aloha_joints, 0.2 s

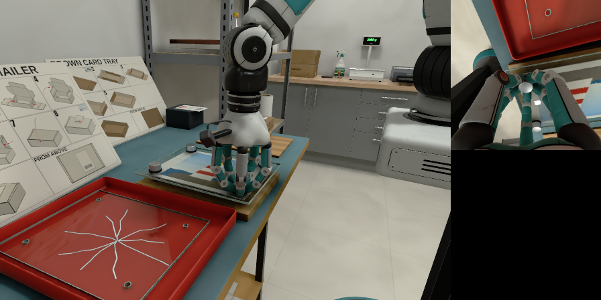R joints -44 22 117 -1 41 107, 391 323 60, 0 -1 -100, 47 -88 1, 19, tips 0 -18 147, 16 -7 146, 12 13 147, -8 15 147, -17 -4 146. Torso joints 662. Base. Camera 168 779 315, 46 -82 -34, -87 -50 3
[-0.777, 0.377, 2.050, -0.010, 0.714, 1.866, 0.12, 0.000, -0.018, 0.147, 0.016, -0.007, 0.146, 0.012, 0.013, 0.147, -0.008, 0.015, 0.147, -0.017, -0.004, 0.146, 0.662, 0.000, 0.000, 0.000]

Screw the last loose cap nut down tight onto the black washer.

[-0.774, 0.375, 2.051, 0.000, 0.712, 2.091, 0.03, 0.000, -0.006, 0.141, 0.005, 0.004, 0.138, -0.002, 0.002, 0.138, -0.005, -0.006, 0.136, 0.000, -0.005, 0.138, 0.662, 0.000, 0.000, 0.000]
